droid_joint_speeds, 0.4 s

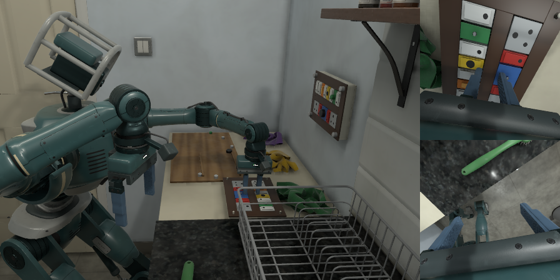R joints 130 61 -99 105 -63 111 -133, 382 -298 249, 0 0 -100, 0 -100 0, 110. L joints 90 31 -86 76 89 -96 -27, 547 179 51, -2 1 -100, -95 -31 2, 31. Torso joints 260. Base. Camera 684 -830 617, -25 90 -36, 96 28 2

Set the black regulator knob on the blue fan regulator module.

[0.00, 0.00, 0.00, 0.00, 0.00, 0.00, 0.00, 0.00, 0.10, 0.22, 0.09, 0.18, 0.07, -0.15, -0.02, 0.63, 0.000, 0.000, 0.000, 0.000]
